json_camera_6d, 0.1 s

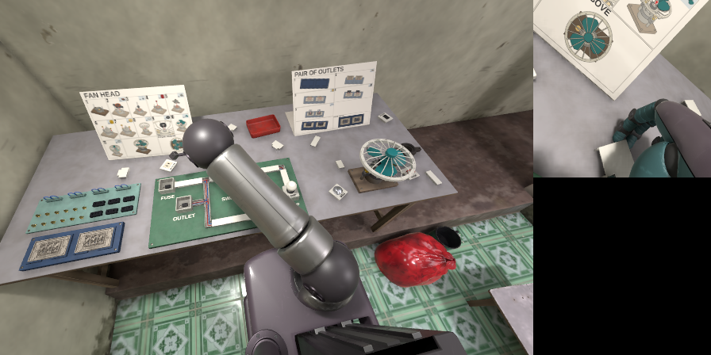R -281 -75 974, 0 55 84, -22 -81 53, 37, tips 15 19 124, 24 71 125, 6 72 125, -10 40 65, -21 39 59. Base. Camera 1607, 0 -55 -84
{"arm": {"position": [-0.281, -0.075, 0.974], "rotation": [-0.975, 0.186, -0.124, -0.224, -0.815, 0.535], "gripper": 0.037, "thumb": [0.015, 0.019, 0.124], "index": [0.024, 0.071, 0.125], "middle": [0.006, 0.072, 0.125], "ring": [-0.010, 0.040, 0.065], "little": [-0.021, 0.039, 0.059]}, "base": [0.000, 0.000, 0.000]}

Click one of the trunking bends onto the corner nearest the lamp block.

{"arm": {"position": [-0.281, -0.076, 0.973], "rotation": [-0.975, 0.186, -0.123, -0.223, -0.815, 0.535], "gripper": 0.021, "thumb": [0.017, 0.041, 0.119], "index": [0.023, 0.061, 0.123], "middle": [0.006, 0.065, 0.123], "ring": [-0.010, 0.040, 0.062], "little": [-0.020, 0.039, 0.056]}, "base": [0.000, 0.000, 0.000]}
